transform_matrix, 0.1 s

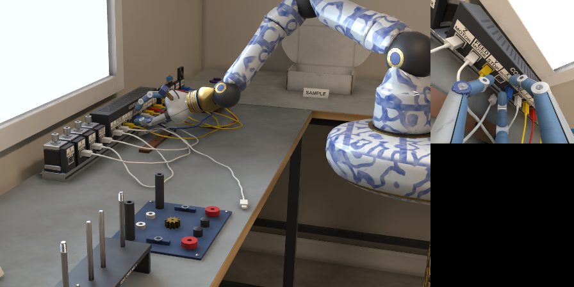R 741 -72 67, 94 -3 -33, 7 -95 30, 30, tips 0 -25 149, 20 12 148, -19 11 148. Base. Camera 111 1491 527, 25 -92 -31, -96 -27 2
matrix: 0.320 0.071 0.945 0.741 0.309 -0.951 -0.034 -0.072 0.896 0.303 -0.326 0.067; gripper: 0.030; thumb: 0.000 -0.025 0.149; index: 0.020 0.012 0.148; middle: -0.019 0.011 0.148
base: 0.000 0.000 0.000

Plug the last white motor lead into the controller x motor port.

matrix: 0.321 0.070 0.945 0.739 0.309 -0.951 -0.034 -0.072 0.895 0.303 -0.326 0.067; gripper: 0.023; thumb: 0.000 -0.020 0.147; index: 0.017 0.009 0.146; middle: -0.017 0.010 0.147
base: 0.000 0.000 -0.001
